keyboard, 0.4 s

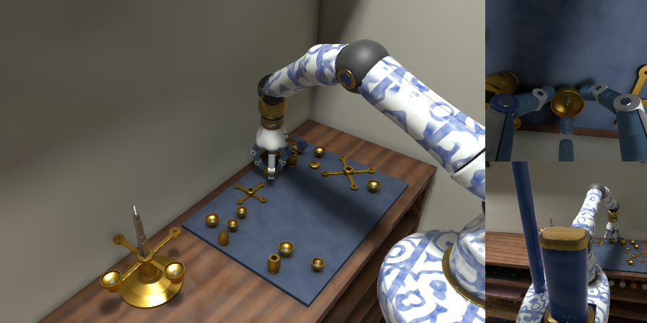R 60 763 981, 0 100 1, -89 1 -45, 36, tips 0 -24 147, 23 14 146, -24 14 146. Base. Camera 802, -2 60 80, 100 3 0

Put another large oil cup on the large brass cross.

> a2 r18 s1 x15 thumb 0 -3 1 index 3 2 1 middle -4 2 2
